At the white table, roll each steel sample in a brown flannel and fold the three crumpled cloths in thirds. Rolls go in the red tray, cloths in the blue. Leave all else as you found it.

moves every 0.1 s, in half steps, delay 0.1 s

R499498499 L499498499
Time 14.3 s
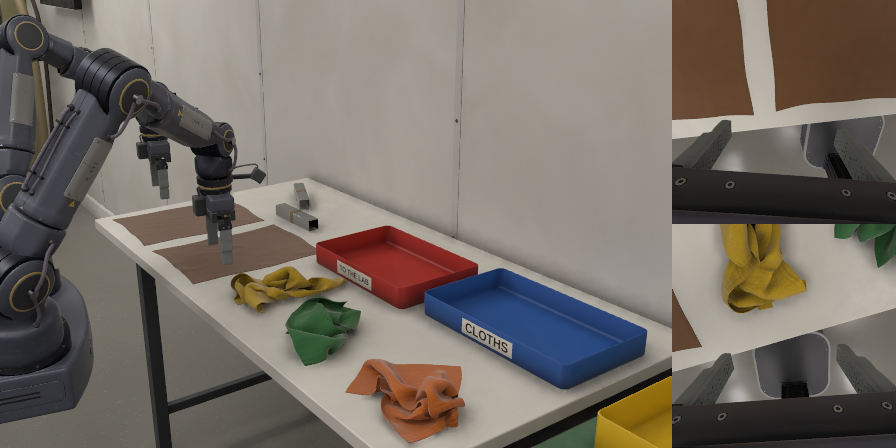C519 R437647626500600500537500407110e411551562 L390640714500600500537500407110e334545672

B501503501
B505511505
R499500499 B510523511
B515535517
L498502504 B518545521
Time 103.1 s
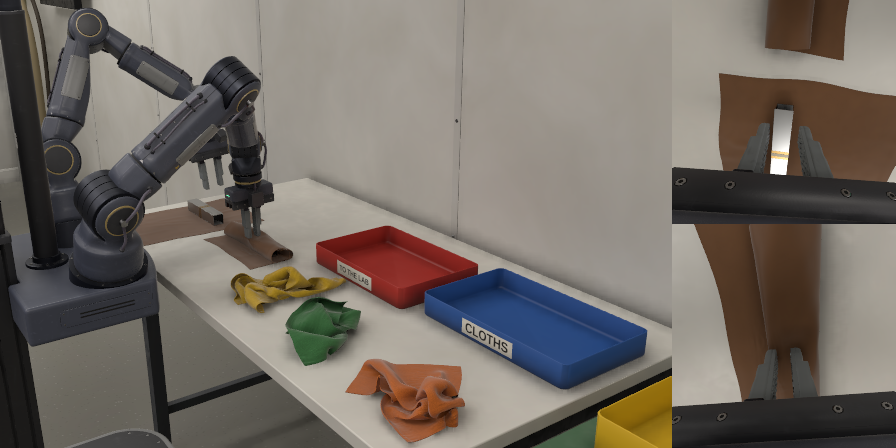C519 R444670716502600502583497555011e445566650 L414651760508600505417510445030e346548751

hold
R493520490496500504497
hold
R493520490497500503497
hold
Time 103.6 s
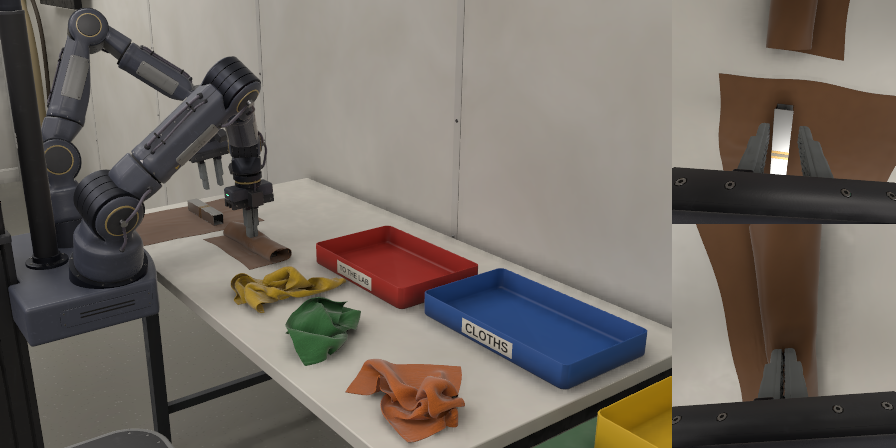C519 R443670715502600501583498555000e445567650 L414651760508600505417510445030e346548751

hold
hold
R495510491497500506500e513516499
R495502489496500507500
R496496490
R497490494497500503540
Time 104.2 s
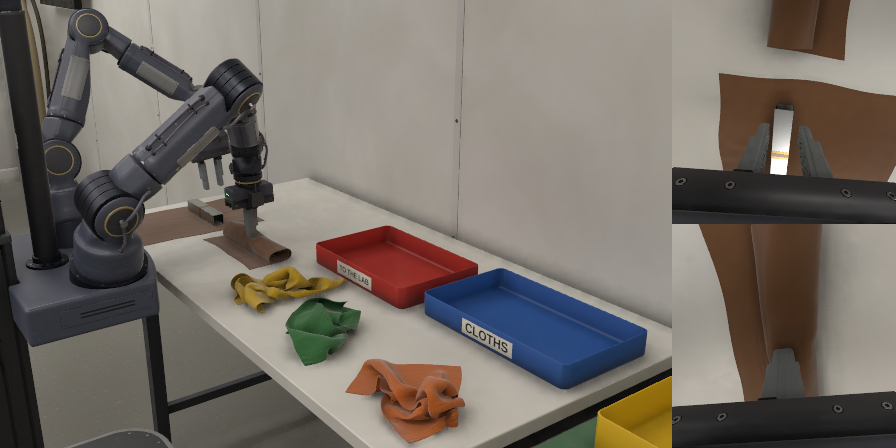C519 R443670715500600500583500555000e446568649 L414651760508600505417510445030e345548751

R503488500497500503540
R507486504499500501540
R511490506500500500540
R511494506500500500540
R507498504500500500540
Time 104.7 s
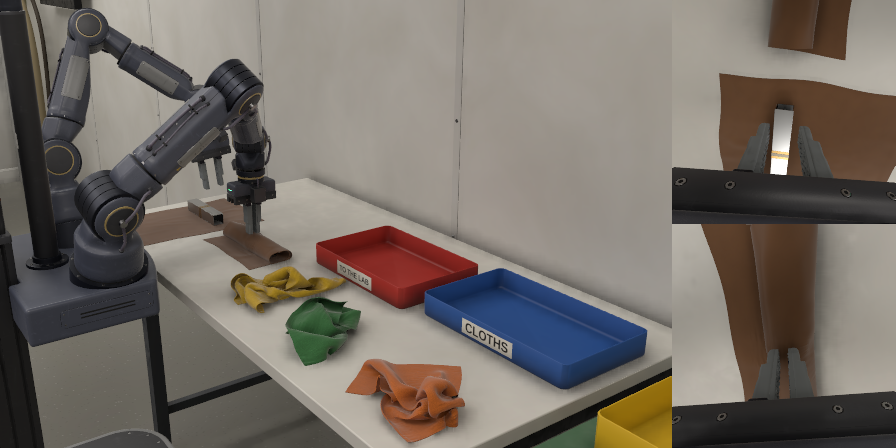C519 R444667715498600499583502555016e446568649 L414651760508600505417510445030e345548751

R501498501500500500536
hold
hold
R499500499
hold
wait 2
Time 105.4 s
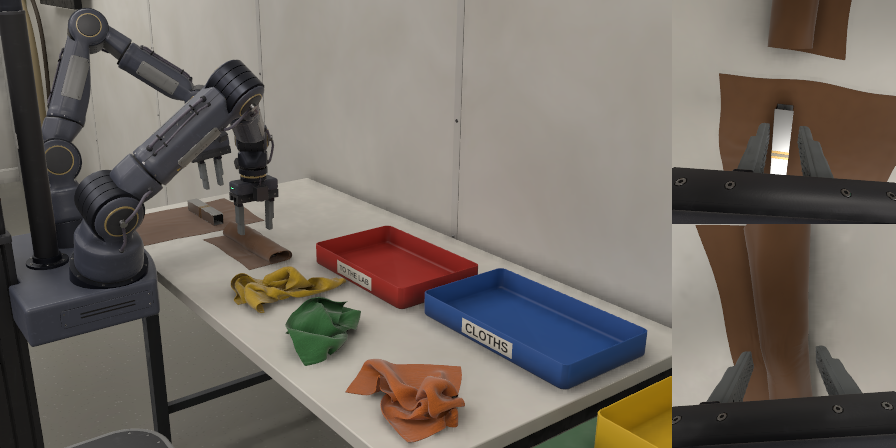C519 R445667716498600498583502555066e447568649 L414651760508600505417510445030e345548751

R499510499501500499500
R497520500
R497524500501500499500
R499520501
R500514500503498497500
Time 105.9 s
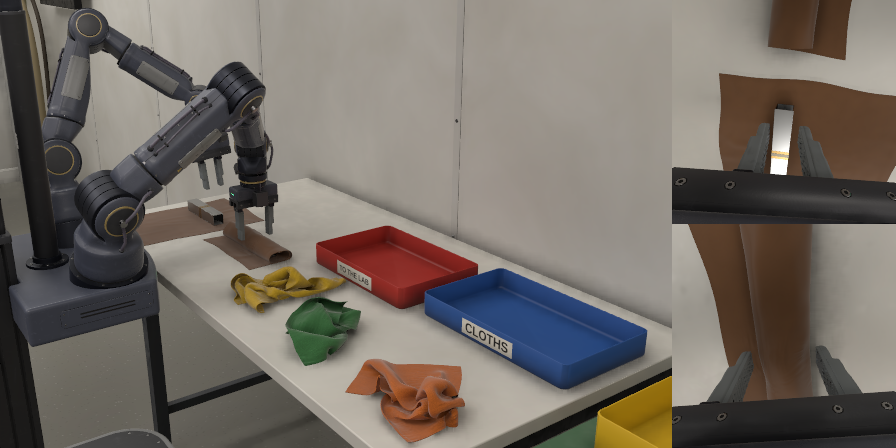C519 R445671716499600499583501555066e447569651 L414651760508600505417510445030e345548751

R500508500
R499502499501500499500
hold
hold
R499498499500500500493
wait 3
